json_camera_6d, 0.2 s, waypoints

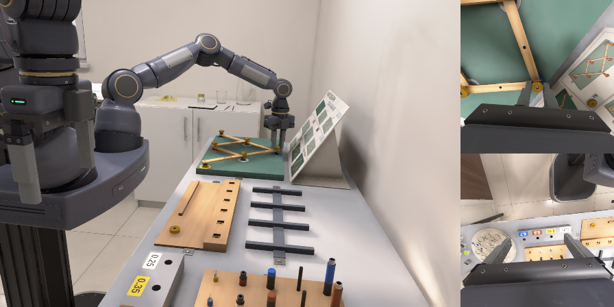R -225 28 445, -4 95 31, 14 -30 94, 110. L 186 -31 1307, -3 95 31, 92 -9 37, 24. Base. Camera 430, 4 -95 -31
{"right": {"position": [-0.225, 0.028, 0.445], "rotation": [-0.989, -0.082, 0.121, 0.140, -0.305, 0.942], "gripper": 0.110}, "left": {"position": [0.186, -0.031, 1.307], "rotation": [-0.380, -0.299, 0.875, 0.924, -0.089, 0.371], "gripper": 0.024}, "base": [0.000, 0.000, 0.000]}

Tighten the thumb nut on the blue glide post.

{"right": {"position": [-0.225, 0.028, 0.445], "rotation": [-0.989, -0.081, 0.121, 0.140, -0.305, 0.942], "gripper": 0.110}, "left": {"position": [0.185, -0.031, 1.308], "rotation": [-0.037, -0.311, 0.950, 0.999, 0.023, 0.046], "gripper": 0.000}, "base": [0.000, 0.000, 0.000]}
